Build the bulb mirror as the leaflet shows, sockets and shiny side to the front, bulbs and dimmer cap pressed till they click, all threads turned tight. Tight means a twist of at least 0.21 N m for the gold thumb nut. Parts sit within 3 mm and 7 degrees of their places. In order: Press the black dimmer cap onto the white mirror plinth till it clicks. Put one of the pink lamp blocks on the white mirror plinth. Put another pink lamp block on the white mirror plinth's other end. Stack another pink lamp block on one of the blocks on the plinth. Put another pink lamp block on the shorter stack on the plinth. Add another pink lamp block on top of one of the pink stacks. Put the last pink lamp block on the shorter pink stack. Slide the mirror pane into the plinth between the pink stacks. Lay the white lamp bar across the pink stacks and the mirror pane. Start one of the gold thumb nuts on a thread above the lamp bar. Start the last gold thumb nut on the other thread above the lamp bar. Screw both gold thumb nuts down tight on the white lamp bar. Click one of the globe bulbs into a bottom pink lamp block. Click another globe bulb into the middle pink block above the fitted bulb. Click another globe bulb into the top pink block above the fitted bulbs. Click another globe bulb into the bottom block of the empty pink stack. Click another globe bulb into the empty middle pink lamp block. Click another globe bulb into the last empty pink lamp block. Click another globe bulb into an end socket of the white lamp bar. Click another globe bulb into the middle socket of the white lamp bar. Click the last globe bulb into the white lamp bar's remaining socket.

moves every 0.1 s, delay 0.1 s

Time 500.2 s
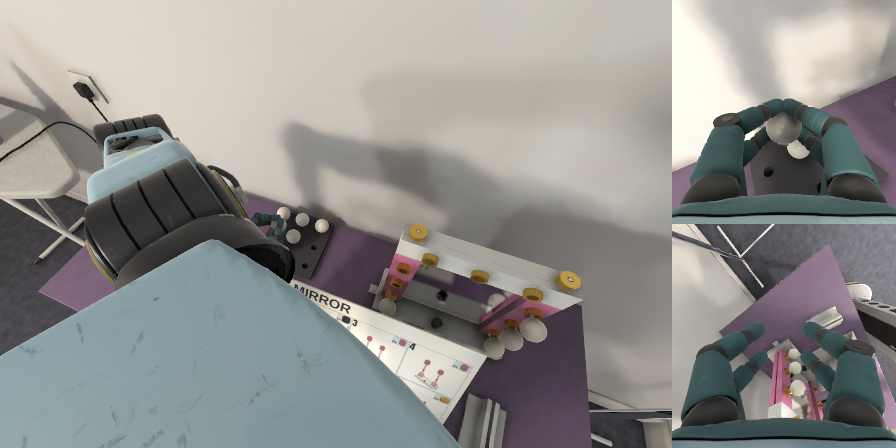C555 R618605244500600499415500447039t518473631i519528631m481527631r481473631e601562170 L462653354572511568565522427000t519505629i519492629m481480631r481520630e425573335 E552556

L526486473525527505500
L524492477524528505500
L522497480522530504500
L520501484521531504500
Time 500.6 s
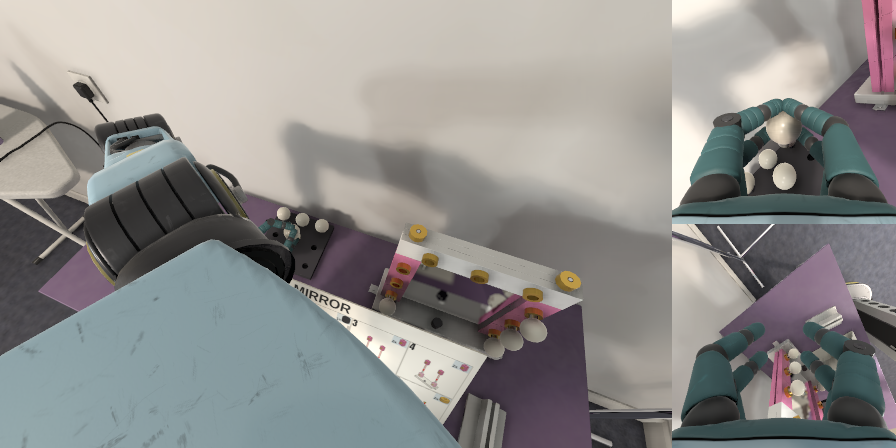C555 R618605244500600499415500447039t518473631i519528631m481527631r481473631e601562170 L472647345590499544539548422000t519505629i519492629m481480631r481520630e426573335 E552556

L519504485520531503500
L521504485521530502500e511504506
L524502482523528502500
L530497478526525502500
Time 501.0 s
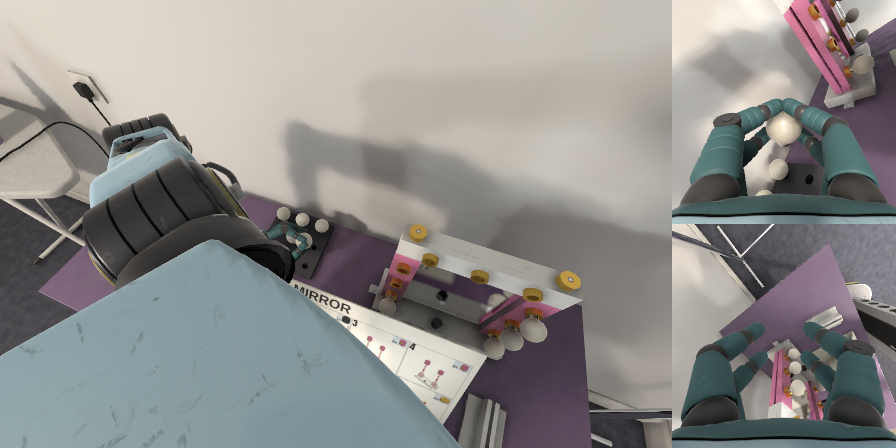C555 R618604244500600499415500447039t518473631i519528631m481527631r481473631e601562170 L479648338599496509510568427000t519505629i519493629m481480631r481520630e428574336 E552556

L536493474529521503500
L542487470531517504500
L546483466533515505500
L548481464533514505500
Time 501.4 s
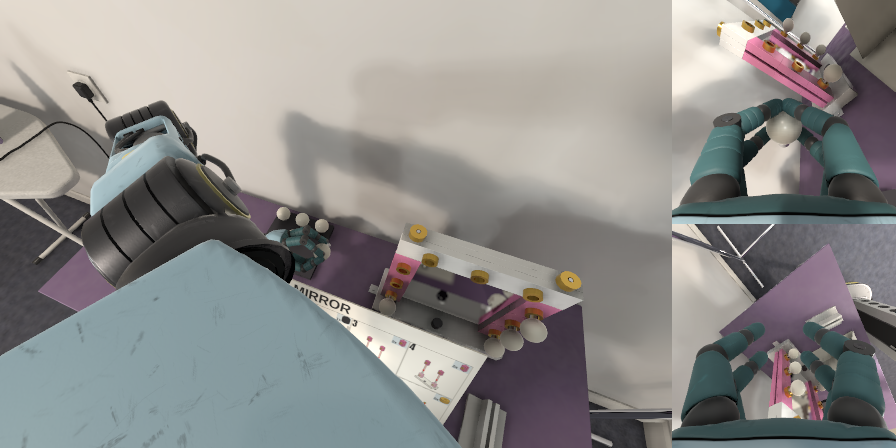C555 R618604243500600499415500447039t518473631i519528631m481527631r481473631e601562170 L489647331599499484493586449000t519505629i519493629m481480631r481520630e430570339 E552556

L548483462532513503500
L545496458527510496500
L542510453520507489500
L538519455511502486500
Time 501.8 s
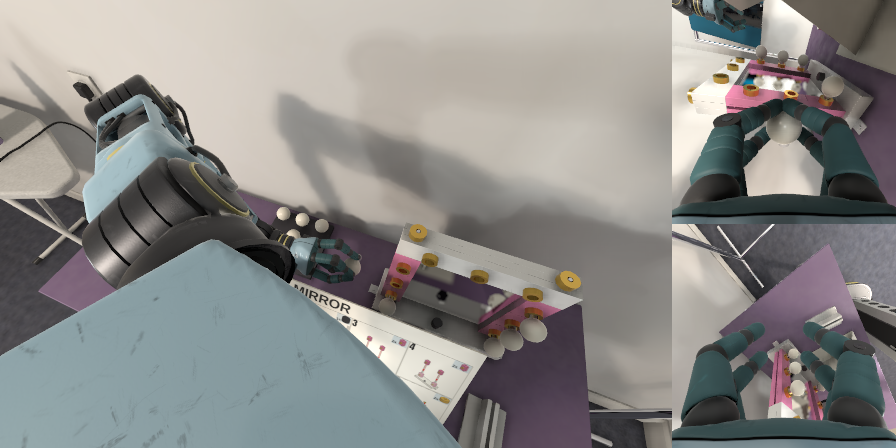C555 R618604244500600499415500447039t518473631i519528631m481527631r481473631e601562170 L507642316595512470485598491000t519505629i519493629m481480631r481520630e428564340 E552556

L535519463504499488500
L530513474501496493500e522535494
L525507483500496497500e516522496
L516502490
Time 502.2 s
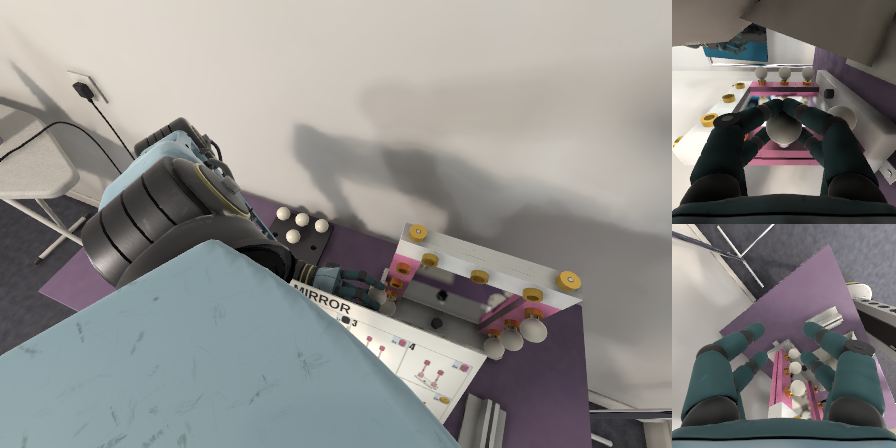C555 R618604243500600499415500447039t518473631i519528631m481527631r481473631e600562170 L520648303595500470500600500000t519505629i519493629m481480631r481520630e436580338 E552556

Lt499495498i500508497m500513496r500488496
L502500499t499497499i500505498m500510497r500491497
hold
hold
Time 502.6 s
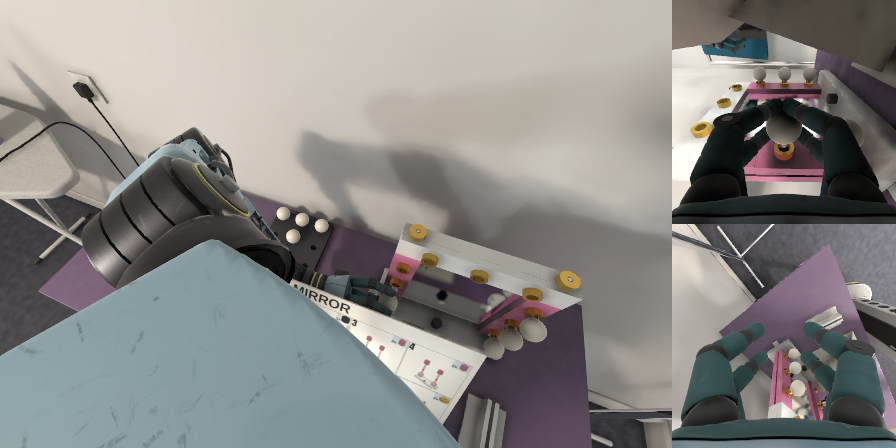C555 R618604244500600500415500447039t518473631i519528631m481527631r481473631e600562170 L524648300596499472501600500000t519505629i519492629m481480631r481521630e439583337 E552556

hold
hold
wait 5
L500500499500498500500
L501500500500496500500
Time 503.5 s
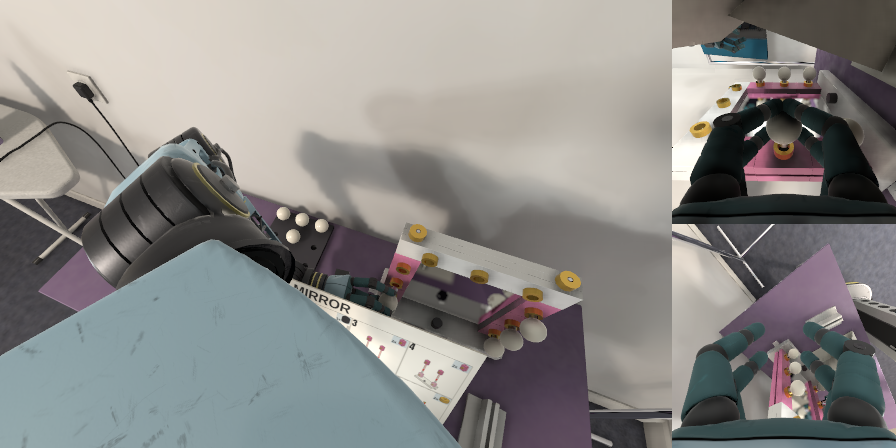C555 R618604244500600499415500447039t518473631i519528631m481527631r481473631e600562170 L524648301596500472500600500000t519505629i519492629m481480631r481521630e439583337 E552556

L502499500500494500500
L502499501500494500500
L502499502
L503499504500497500500
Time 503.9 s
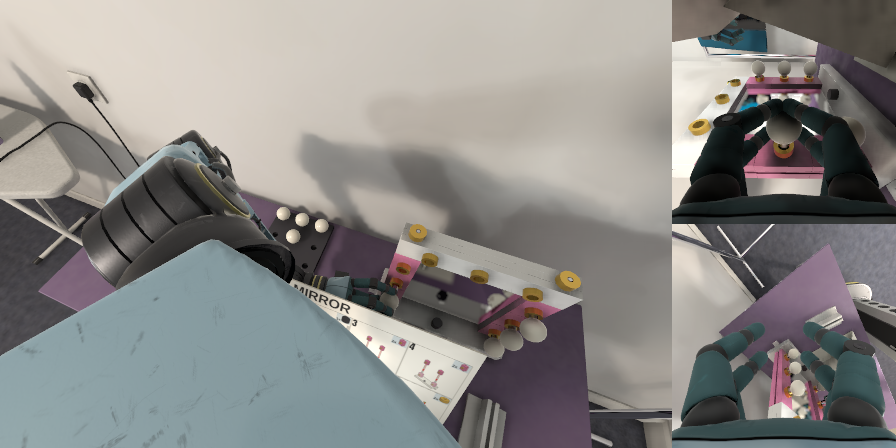C555 R618604244500600500415500447039t518473631i519528631m481527631r481473631e600562170 L525648301598500479500600500000t519505629i519492629m481480631r481521630e438584337 E552556

L502500504
hold
hold
hold
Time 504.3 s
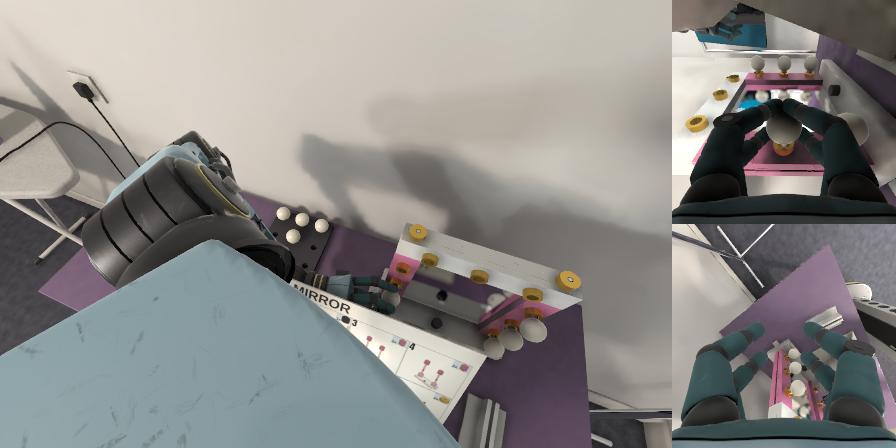C555 R618604244500600499415500447039t518473631i519528631m481527631r481473631e600562170 L526648302598500480500600500000t519505629i519492629m481480631r481521630e438584337 E552556

L501499502
L502499504
L503499507
L503500507
L503500507
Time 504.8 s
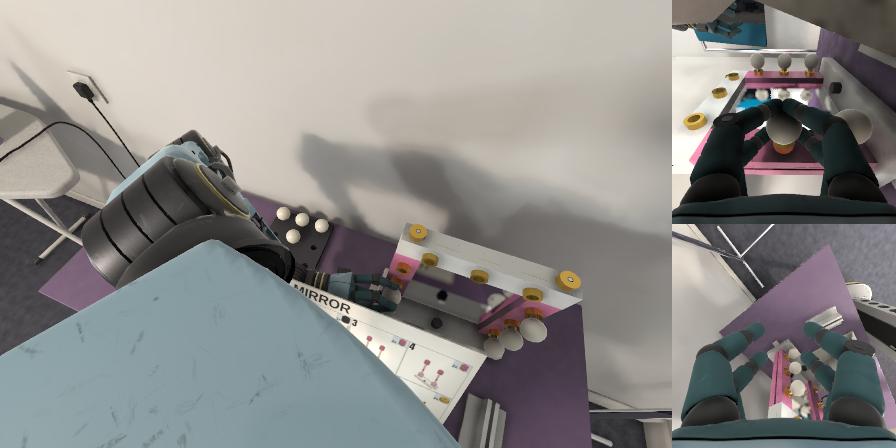C555 R618604244500600500415500447039t518473631i519528631m481527631r481473631e600562170 L526648304598500480500600500000t519505629i519492629m481480631r481521630e439584337 E552556

L503500508t500495498i500507497m500512496r500489497
L503499510t500494497i500509496m500514495r500487496
L504500511t499493497i500510495m500515495r500486495
L504500512
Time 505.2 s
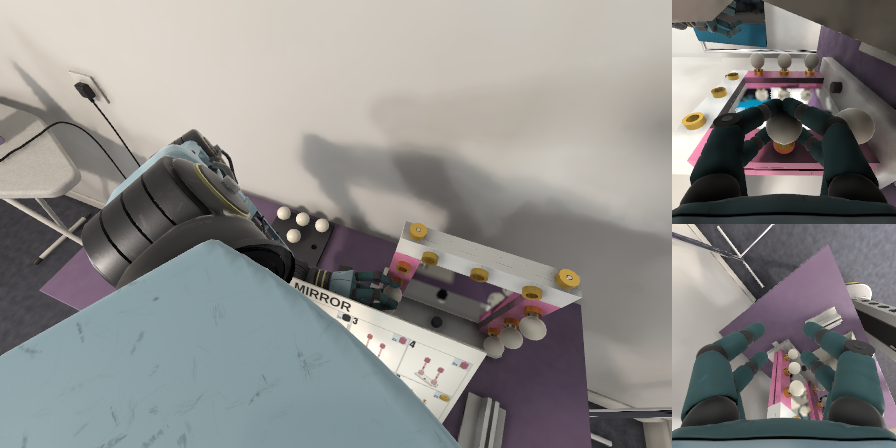C555 R618604244500600500415500447039t518473631i519528631m481527631r481473631e601562172 L527648306598500480500600500000t520505629i519492629m481481630r481520630e440584338 E552556

L504500513
L504500512
hold
hold
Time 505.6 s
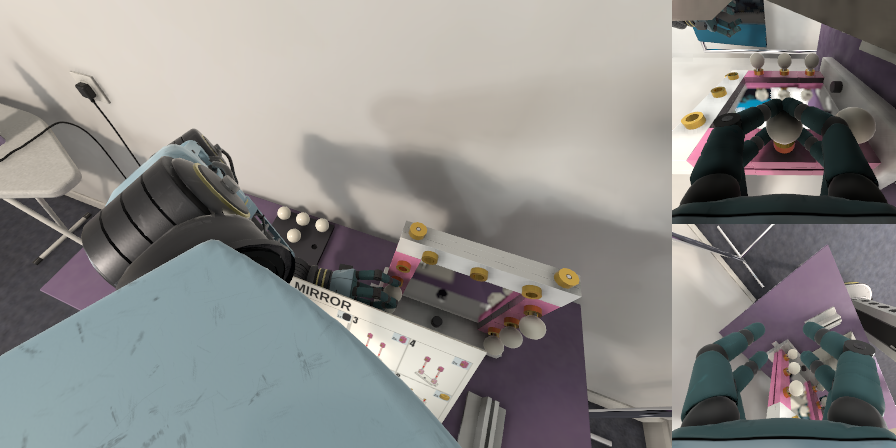C555 R618604244500600500415500447039t518473631i519528631m481527631r481473631e601562172 L528648306598500479500600500000t520505629i519492629m481481630r481520630e440584339 E552556

hold
L500500504
L497500498
L497500496
hold
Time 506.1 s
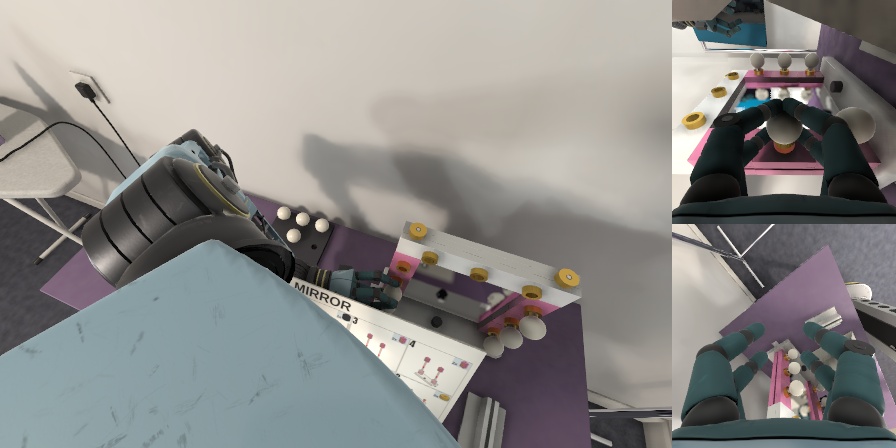C555 R618604244500600500415500447039t518473631i519528631m481527631r481473631e601562172 L527648306598500480500600500000t519505629i519492629m481481630r481520630e439584338 E552556

hold
hold
hold
L498500499t499494497
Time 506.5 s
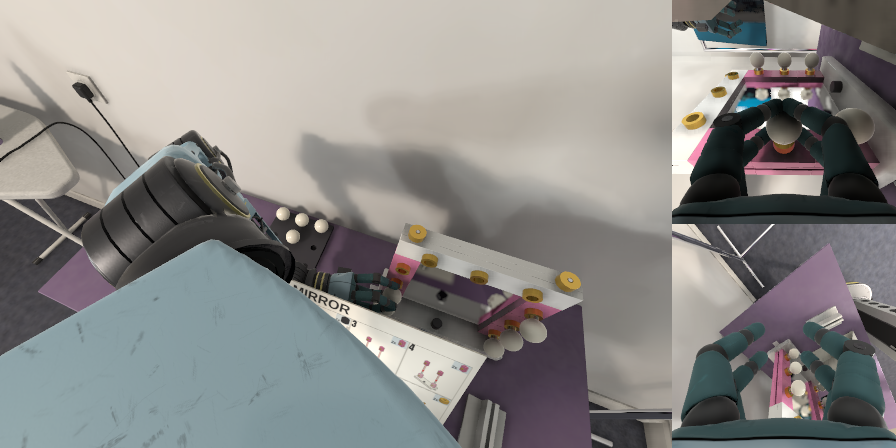C555 R618605243500600499415499447039t518473631i519528631m481527631r481473631e600562170 L526648304598500481500600500000t519505629i519492629m481480630r481520630e438584337 E552556

L498500500t499501499i500503498m500509497r500491497
Lt499514501i500490501m500499499r500501500
L499500500t500522502i500481502m500493501r500507501
Lt500522502i500479502m500492501r500508501
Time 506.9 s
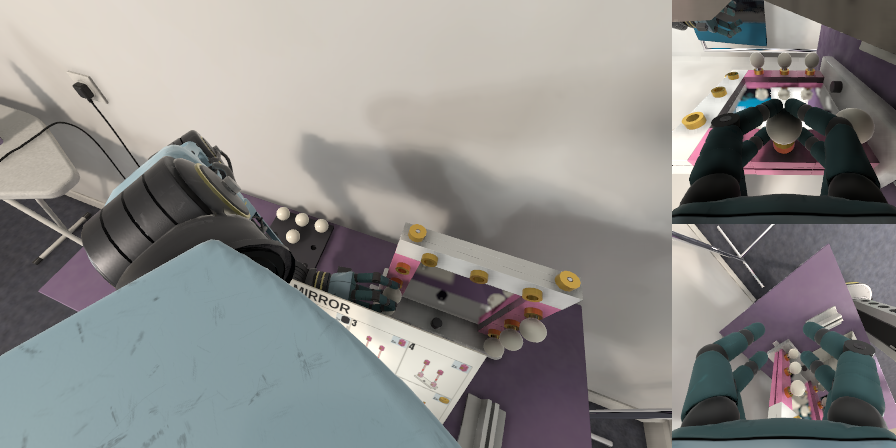C555 R618604243500600500415500447039t518473631i519528631m481527631r481473631e600562170 L526648304598500480500600500007t519512630i519489629m481479630r481522630e438584337 E552556

Lt500513501m500492501r500507501
Lt500504500i500494500m500496500r500503500
Lm500499500r500501500
hold
L499499499
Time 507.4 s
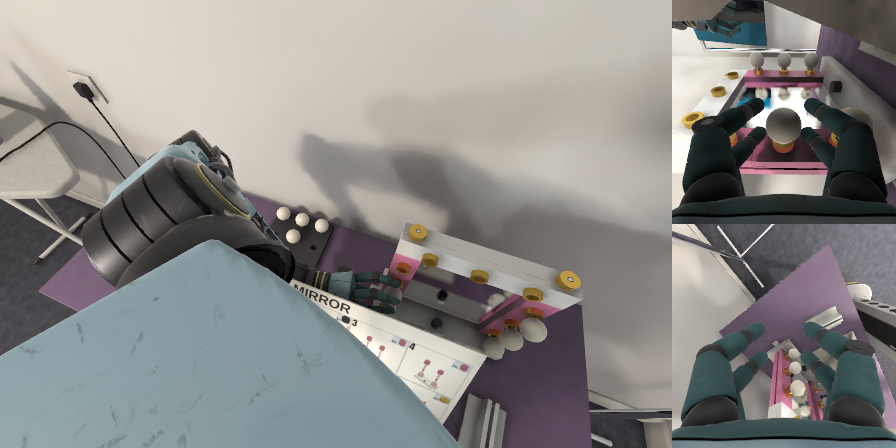C555 R618604244500600500415500447039t518473631i519528631m481527631r481473631e600562170 L527648304598500480500600500040t519529631i519472631m481472631r481528631e439584337 E552556

hold
L497499500t500501500i500499500m500499500r500501500
L487499505500503500500
L475499511499505500500
L467499522493503501500r500501500
L466500531485500502500
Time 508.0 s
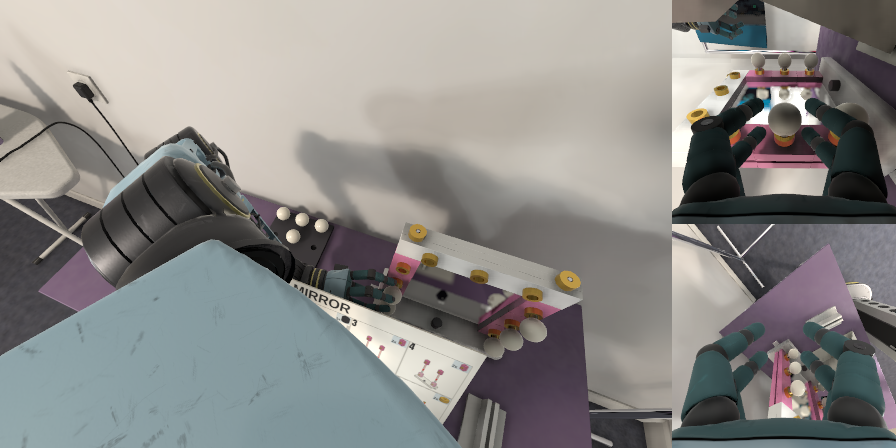C555 R618604244500600500415500447039t518473631i519528631m481527631r481473631e600562170 L523648306598500478500600500042t519529631i519471631m481471631r481529631e437582338 E552556

L468501538476495503500
L469502541471490503500
L466502542469485502500
L462501541470482500500
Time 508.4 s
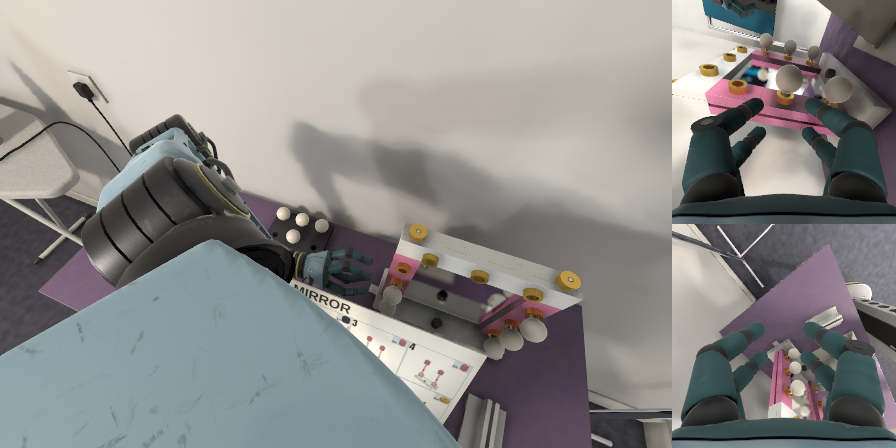C555 R618604243500600499415500447039t518473631i519528631m481527631r481473631e600562170 L512648318598499482497597476042t519529631i519471631m481471631r481529631e434577338 E552556

L457501540471480499500
L455502540471479498500
L452503539470479498500e494496498
L449505538470480498500
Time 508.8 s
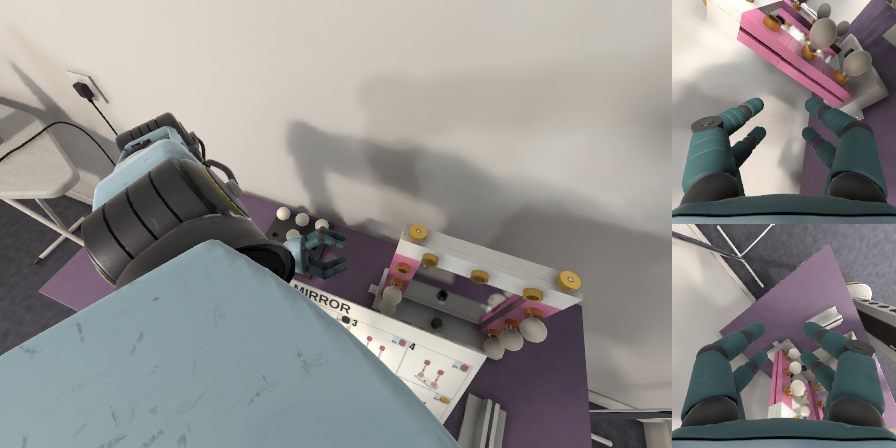C555 R618604244500600500415500447039t518473631i519528631m481527631r481473631e601562170 L498649333600497504505582443042t519529631i519471631m481471631r481529631e431576337 E552556

L444506537470482499500
L441508536469483499500
L438509534468483498500
L438511534468483498500
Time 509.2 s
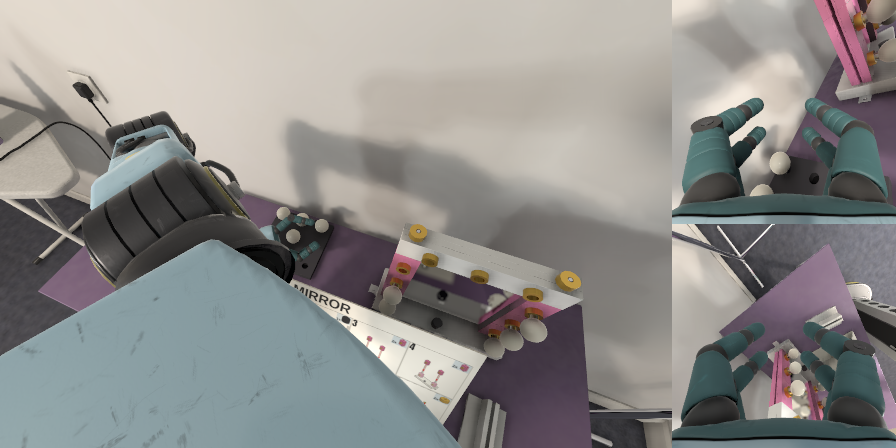C555 R618604244500600499415499447039t518473631i519528631m481527631r481473631e600562170 L480651348597502526520556420042t519529631i519471631m481471631r481529631e428574336 E552556

L440513534469482498500
L445516535470482499500
L457521535472481501500
L469526535474482503500
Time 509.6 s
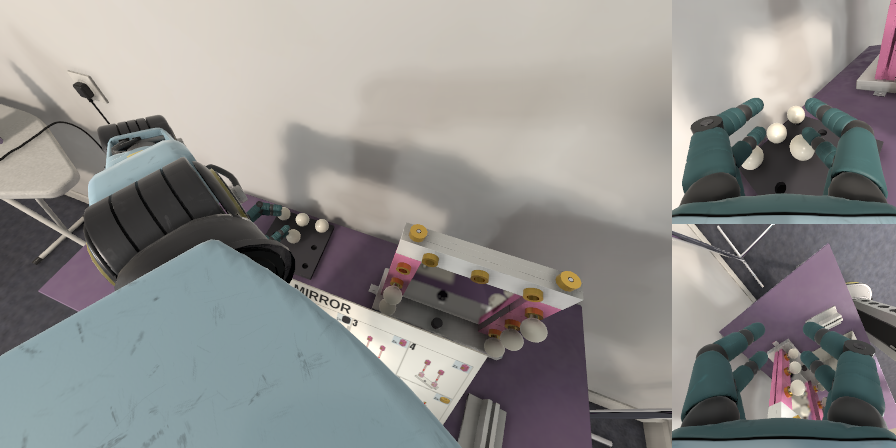C555 R618604244500600500415500447039t518473631i519528631m481527631r481473631e601562170 L460656360590513541538523410042t519529631i519471631m481471631r481529631e426574335 E552556

L482526531479484505500
L491523524485488505500
L497515514491492504500
hold
